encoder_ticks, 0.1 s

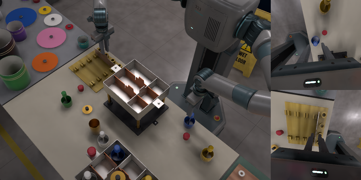R joints 86 78 -100 126 -99 78 -41, 433 -428 920, 0 1 -100, -100 2 0, 20. L joints 105 43 -120 140 -98 69 5, 403 198 954, 1 0 -100, 100 0 1, 50. Torso joints 752. Base. Camera 1089 481 2111, -40 -40 -82, -71 70 1
3021,2940,906,3477,919,2939,1583,20,3246,2542,681,3639,929,2835,2104,50,752,0,0,2048

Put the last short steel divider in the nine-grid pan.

3021,2937,906,3477,918,2939,1586,20,3246,2542,681,3639,929,2835,2104,50,752,0,0,2048
